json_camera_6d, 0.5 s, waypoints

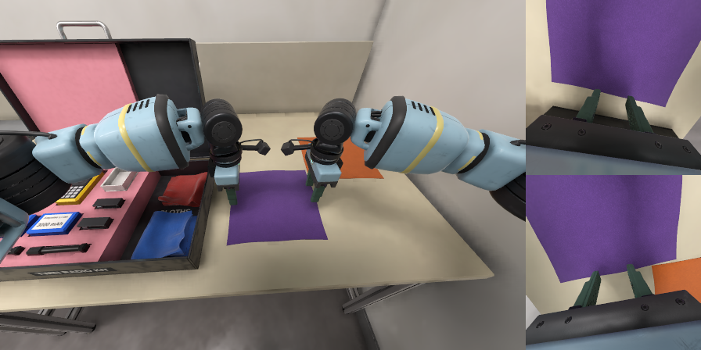R 139 42 490, -1 70 71, -6 -71 70, 47. L -80 48 479, 0 70 71, 7 71 -70, 46. Base. Head 0 45. Camera 421, 0 -71 -71
{"right": {"position": [0.139, 0.042, 0.490], "rotation": [-0.998, 0.032, -0.050, -0.058, -0.711, 0.701], "gripper": 0.047}, "left": {"position": [-0.080, 0.048, 0.479], "rotation": [0.998, -0.048, 0.049, 0.068, 0.709, -0.702], "gripper": 0.046}, "base": [0.000, 0.000, 0.000], "head": [0.000, 0.787]}

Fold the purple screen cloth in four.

{"right": {"position": [0.141, 0.064, 0.513], "rotation": [-0.998, 0.038, -0.044, -0.058, -0.711, 0.701], "gripper": 0.047}, "left": {"position": [-0.076, 0.071, 0.502], "rotation": [0.998, -0.054, 0.043, 0.069, 0.714, -0.696], "gripper": 0.046}, "base": [0.000, 0.000, 0.000], "head": [0.000, 0.787]}
